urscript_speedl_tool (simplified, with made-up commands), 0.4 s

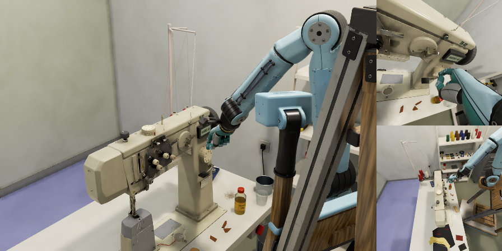R 107 695 1269, 0 100 -6, -28 6 96, 0, tips 33 78 94, 29 110 121, 5 40 64, -10 37 59, -22 37 55. Camera 1054, 0 41 91, 100 0 0

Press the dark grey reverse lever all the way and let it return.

speedl(in_tool([0.012, 0.034, 0.165, 0.01, 0.00, -0.01]), a=5)
rq_move(255)
set_thumb([0.000, 0.000, 0.000])
set_index([0.000, 0.000, 0.000])
set_middle([0.000, 0.000, 0.000])
set_ring([0.000, 0.000, 0.000])
set_little([0.000, 0.000, 0.000])
